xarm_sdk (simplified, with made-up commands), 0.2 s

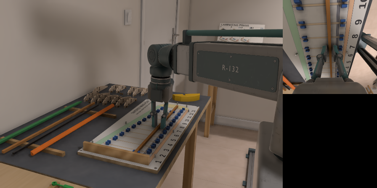R 449 -334 30, 0 0 -100, -100 0 0, 17. Camera 171 502 397, 36 -89 -29, -92 -39 2
arm.set_servo_cartesian([448.9, -333.8, 30.1, 180.0, 0.3, -89.9])
arm.set_gripper_position(151)

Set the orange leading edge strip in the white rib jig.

arm.set_servo_cartesian([464.7, -329.4, 61.1, 180.2, 2.3, -89.9])
arm.set_gripper_position(231)
